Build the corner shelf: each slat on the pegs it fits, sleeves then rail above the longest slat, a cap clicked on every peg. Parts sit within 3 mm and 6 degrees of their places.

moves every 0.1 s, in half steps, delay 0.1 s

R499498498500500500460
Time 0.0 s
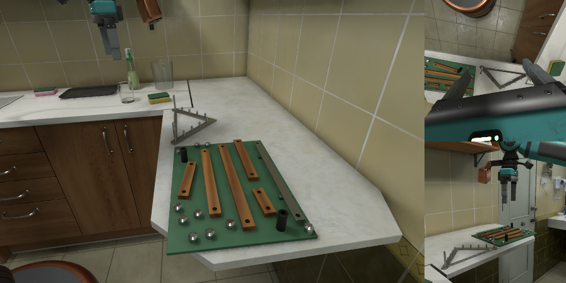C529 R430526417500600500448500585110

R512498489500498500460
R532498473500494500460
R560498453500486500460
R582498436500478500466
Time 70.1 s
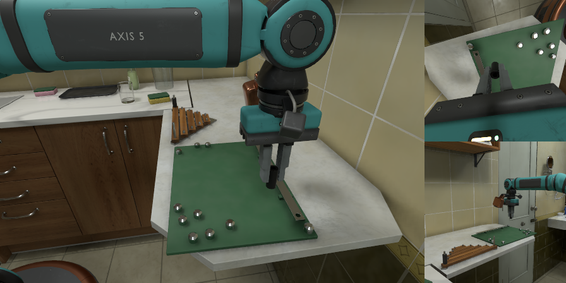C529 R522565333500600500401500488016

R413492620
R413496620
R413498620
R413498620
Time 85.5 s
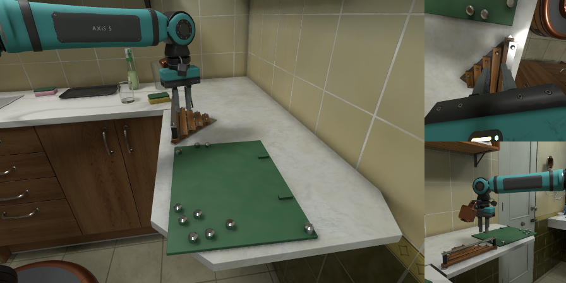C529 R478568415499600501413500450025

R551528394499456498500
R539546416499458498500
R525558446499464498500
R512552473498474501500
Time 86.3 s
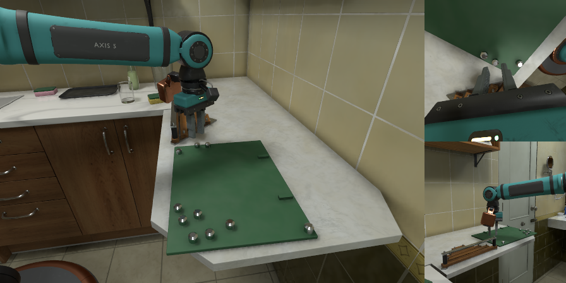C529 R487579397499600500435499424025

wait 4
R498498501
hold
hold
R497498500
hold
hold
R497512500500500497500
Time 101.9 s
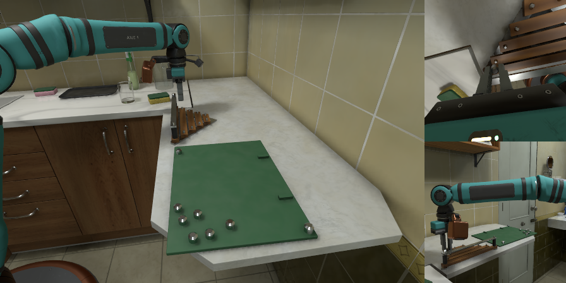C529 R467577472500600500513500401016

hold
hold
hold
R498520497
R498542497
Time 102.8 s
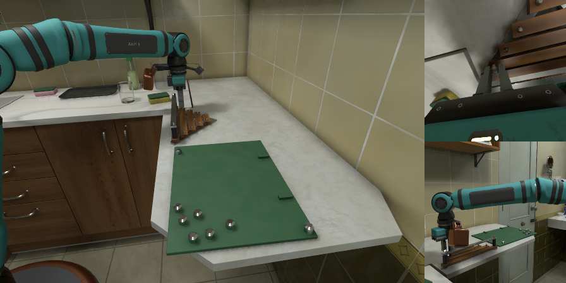C529 R467585472500600500513500401016

R500516497
hold
R500502497
R500494497
hold
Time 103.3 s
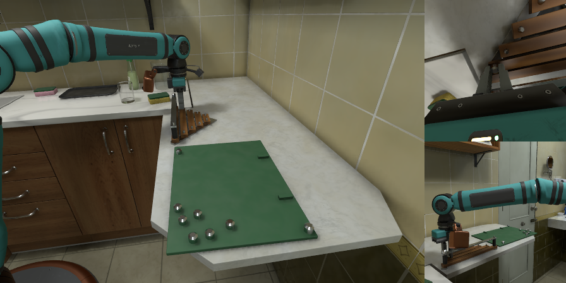C529 R467586472500600500513500401016

R499492498
hold
hold
R499492498500500500510
hold
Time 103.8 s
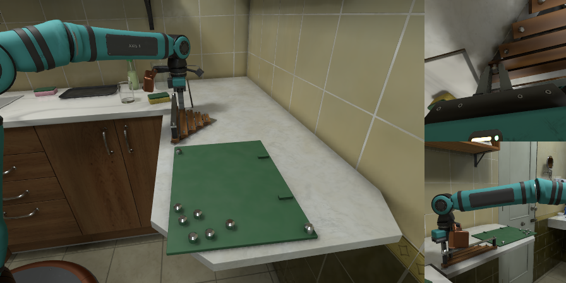C529 R467586472500600500513500401024

hold
R500498497
R500484497
R499460496
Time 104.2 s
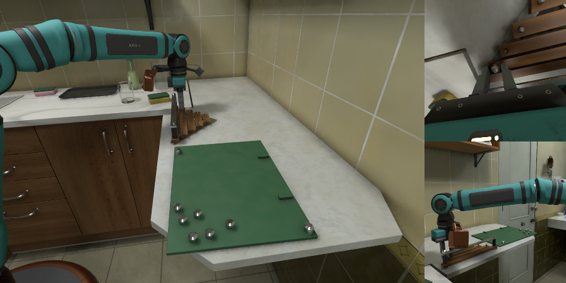C529 R467585472500600499513499401026

R500428490
R500402477502504499500
R504404449502510499500
R507428412500518500500
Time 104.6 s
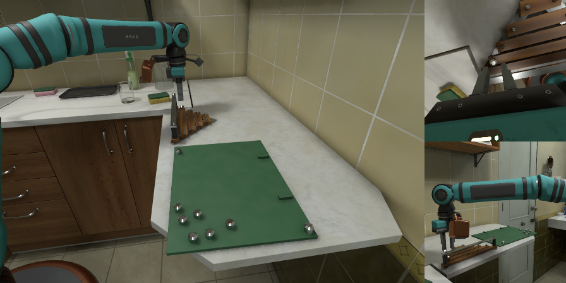C529 R467572469500600500511500401026

R511458382500522500500
R513480363500526500500
R512490359500528500500
R512496359500528500500
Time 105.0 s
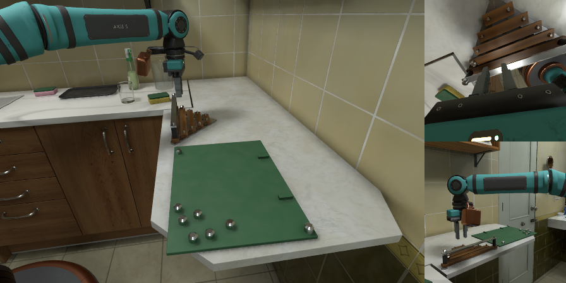C529 R469567449500600500497500400026

R512498359500528500500
R512498359500528500500
R511496357500528500500
R511496357497528500500
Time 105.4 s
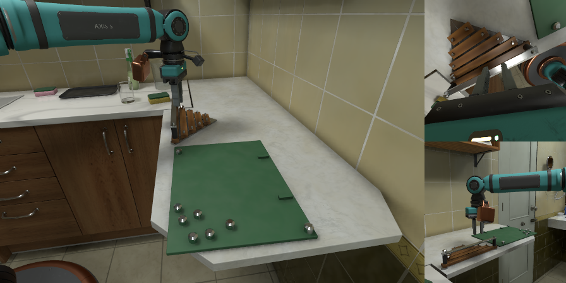C529 R471567425500600501481501402026

R511498357497526500500
R512500359497526500500
R513510363500528500500
R511530372500528500500
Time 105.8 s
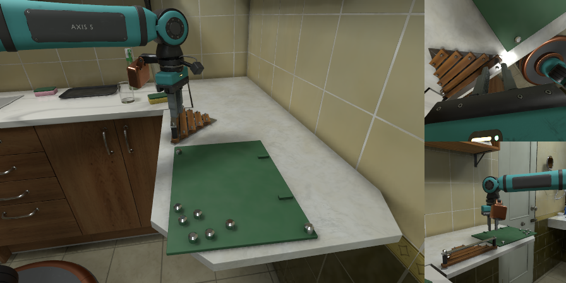C529 R473567402500600501466500406026

R508552397500526500500
R504566435497522500500
R502560469497516500500
R500538490
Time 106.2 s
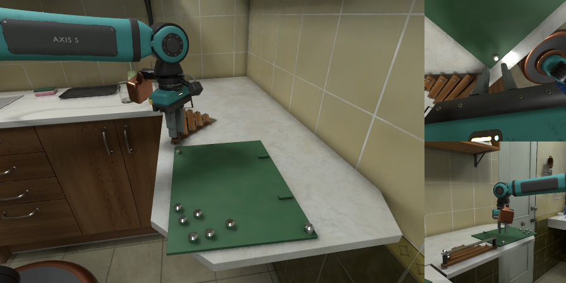C529 R474577389499600500453500411026

hold
hold
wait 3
R498500501
hold
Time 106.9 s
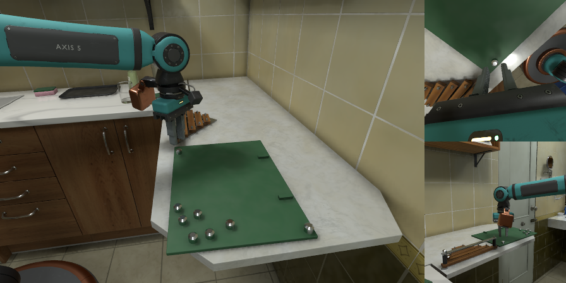C529 R474579389500600500452500412026

hold
R497498500
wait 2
R497512500
R497526500
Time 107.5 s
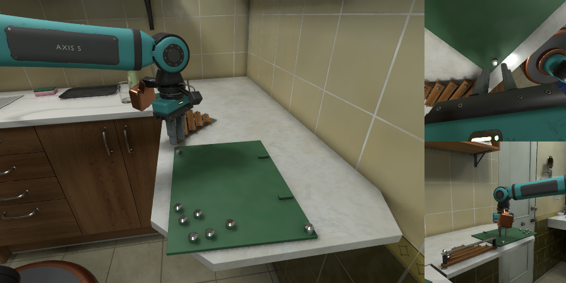C529 R474580389500600500452500412026

R497538500
R497540500
R499534498
R499526498
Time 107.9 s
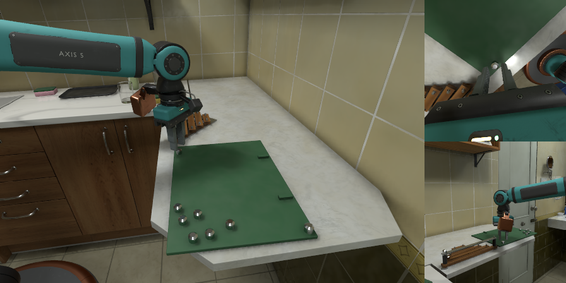C529 R474586389499600500452500412026

hold
hold
hold
hold
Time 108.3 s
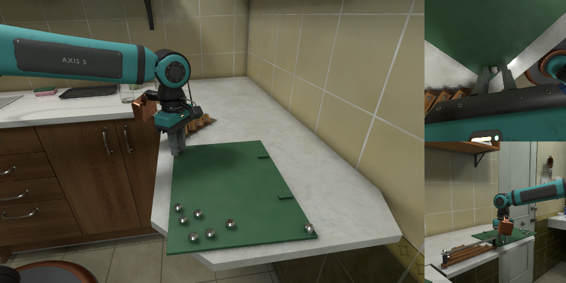C529 R474588389500600500452500412026

R498498501502500499474
hold
hold
hold
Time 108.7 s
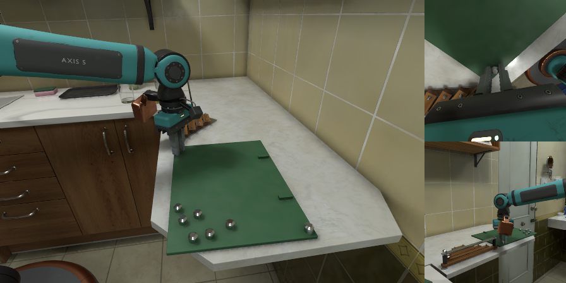C529 R474588389500600501452500412016

R499494498
R499470498
R498440501
R497406510
R498390527
